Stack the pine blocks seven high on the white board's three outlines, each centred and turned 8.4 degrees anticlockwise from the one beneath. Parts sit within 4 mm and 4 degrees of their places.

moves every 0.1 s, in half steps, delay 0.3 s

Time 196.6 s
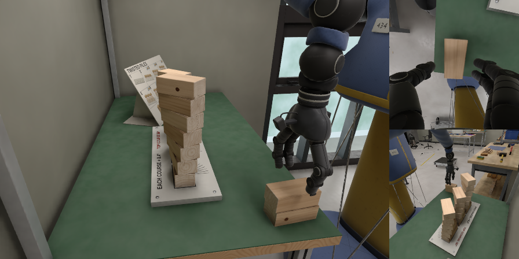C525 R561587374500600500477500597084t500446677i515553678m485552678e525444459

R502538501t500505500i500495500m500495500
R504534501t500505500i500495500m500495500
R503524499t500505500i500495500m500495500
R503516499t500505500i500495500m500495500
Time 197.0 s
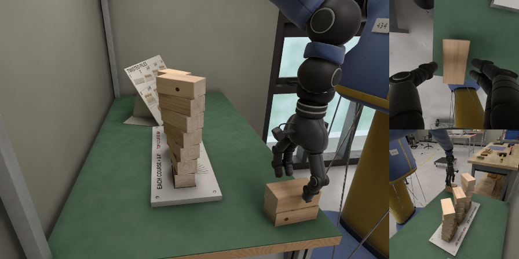C525 R561593374500600500477500597073t500452677i515547678m485547678e524449457

R503510499t500505500i500495500m500495500
R503506499t500505500i500495500m500495500
Rt500501500i500499500m500501500
Rt500504499i500497499m500497499
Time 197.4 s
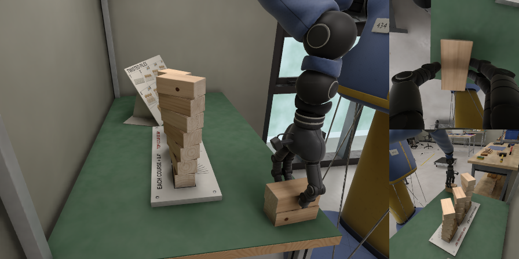C525 R561599374500600500477500597061t500458677i515542678m485541678e523454456

Rt500509498i500492499m500492499
Rt500514497i500488498m500488498
hold
R501486503t500514497i500488498m500488498
R502468507e502474513
R499450518500502500500
R496440532500506500500i500489498
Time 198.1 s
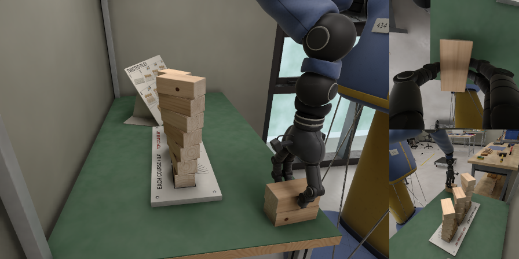C525 R561600374500600500477500597055t500461676i515539678m485539678e523454455

R490436553500510500500
R484434572503514499500
R478434583503516499500
R476434585502516501500e495452603
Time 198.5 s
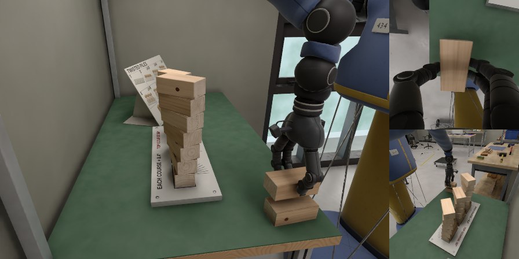C525 R561591378500600499479500598055t500461676i515539678m485539678e523447461

R471432581502518501500e502452603
R468430578503518499500e504456608
R464430577503518499500e509460607
R459430573503518499500e513460607
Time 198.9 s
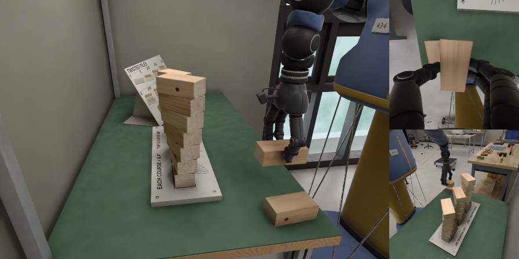C525 R556578394500600499490501599055t500461676i515539678m485539678e521437481

R453428569502518501500e518462604
R450430566502518501500e522466599
R447430563502518501500e525470594
R442428558503518499500e527472588
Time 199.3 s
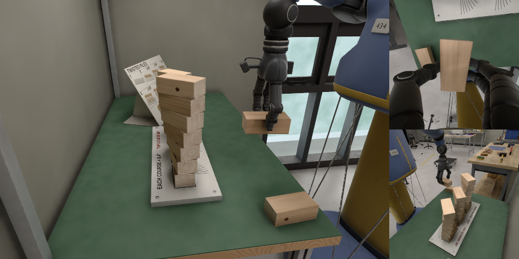C525 R548563411500600499503501600055t500461676i515539678m485539678e524428505

R437428554503518499500e528474580
R433428548502518501500e528474572
R431432546502518501500
R428434543502518501500
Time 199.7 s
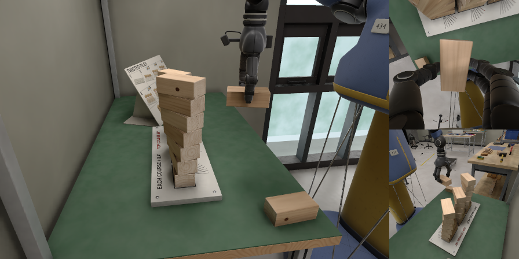C525 R538551424500600499515501599055t500461676i515539678m485539678e529421525

R421442538502520501500
R414450534501520503500
R408456532501520503500e510492516
R405458529502518501500e507490504
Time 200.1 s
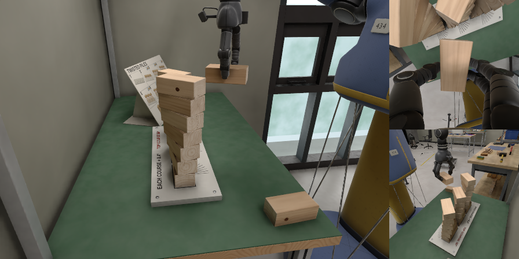C525 R522535436501600500529500596055t500461676i515539678m485539678e535416539

R410464520501518503500e502496494
R418472514501516503500e495502488
R436484510501512503500e492504485
R459500504501508503500
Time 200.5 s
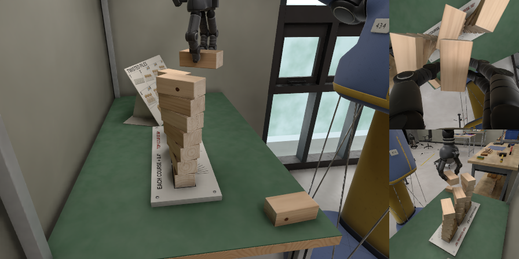C525 R505526443501600499541500591055t500461676i515539678m485539678e537414544

R479510502
R488510498501502503500
R496506499
hold
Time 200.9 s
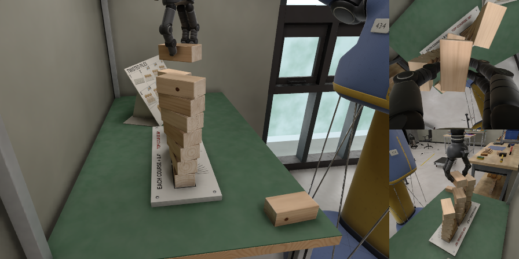C525 R488523446501600500551500586055t500461676i515539678m485539678e537415542

hold
hold
hold
R503496497
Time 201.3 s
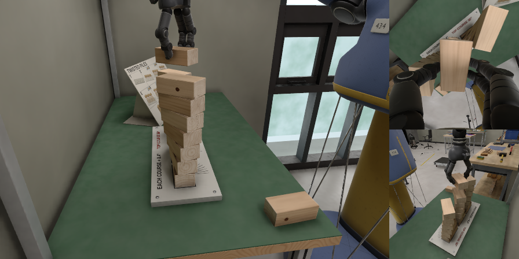C525 R486525446500600500552500585055t500461676i515539678m485539678e536416541

hold
hold
hold
R503510499
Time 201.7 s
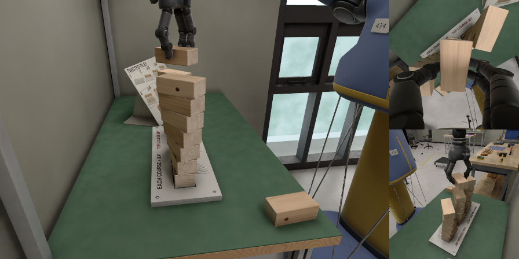C525 R486525446500600500552500585055t500461676i515539678m485539678e536416541

R503528499500502500500
R503542499
R503546499
R503542499
R504532499e489520501
